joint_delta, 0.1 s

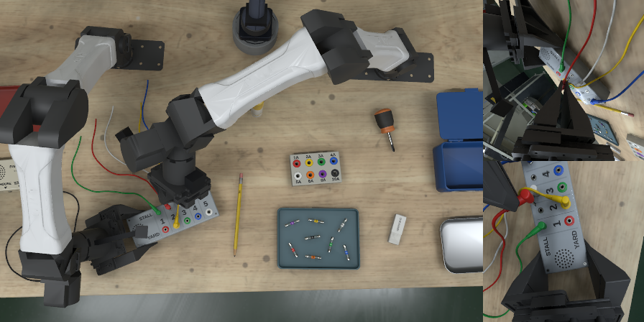R joints -3 45 78 71 62 61, 441 -205 19, -18 48 -86, 92 38 2, 65. L joints 61 42 63 49 123 102, 382 -165 80, 66 -5 -75, -56 64 -53, 6. Camera 453 -12 1000, -16 -1 -99, -5 100 0

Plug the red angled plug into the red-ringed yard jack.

R500500500500500500490 L500500498501500500494
